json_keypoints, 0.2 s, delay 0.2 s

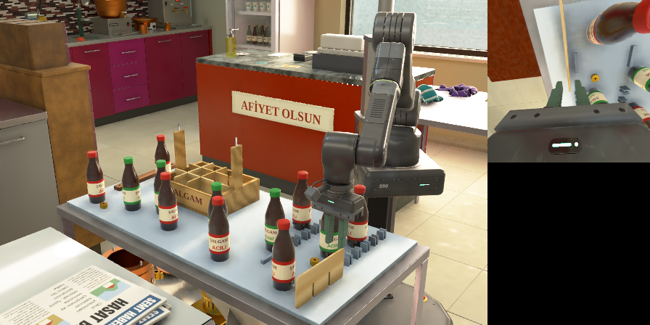R 608 -318 126, -1 0 -100, -72 -69 0, 24. Base. Camera 1703 -574 724, -94 4 -34, 5 100 -2
{"arm": {"points": [608.7, -318.7, 246.5, 623.6, -303.2, 126.4, 591.9, -333.3, 126.6]}, "base": [0.0, 0.0, 0.000]}

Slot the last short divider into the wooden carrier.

{"arm": {"points": [608.8, -317.8, 242.8, 624.2, -302.3, 122.8, 592.5, -332.5, 122.9]}, "base": [-0.1, 0.0, 0.000]}
